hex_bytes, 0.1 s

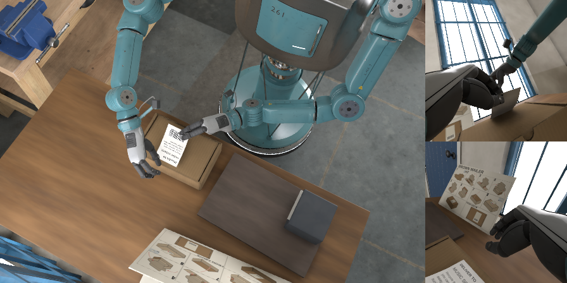R -125 1113 378, 49 83 -27, -15 -22 -96, 16, tips 15 31 124, 21 62 125, 4 63 125. L -45 1120 489, -86 48 -19, 34 81 48, 0, tips 15 -42 124, 21 -55 125, 4 -54 125. Base. Camera 1252, 3 92 38, 100 -3 0

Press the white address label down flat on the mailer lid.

81D77E83587A7A0762D488008008008008008008008008007F285C81A7D38077D7FFF800800800800800800800800800800800800
